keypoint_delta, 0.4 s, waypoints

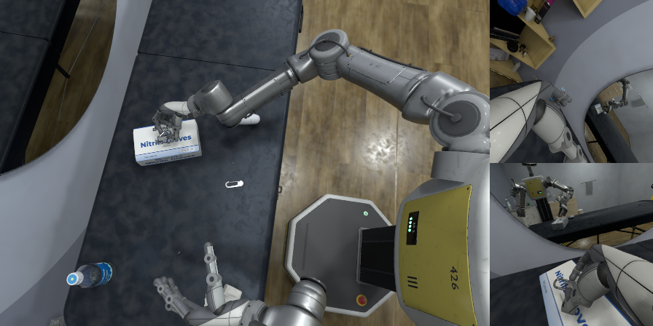R -267 923 349, -40 71 -58, -83 0 56, 8, tips 17 32 122, 18 65 124, 7 48 73, -11 45 65. L -120 613 -40, -52 19 83, 76 -34 56, 104, tips 9 10 133, 25 -112 135, 7 -113 135, -11 -113 131. Camera 1724, 0 96 26, 100 1 0

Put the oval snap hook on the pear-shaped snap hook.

R498522503493500505506500496t500503499i501497498m500500500r500500500 L500500500500500499500500499
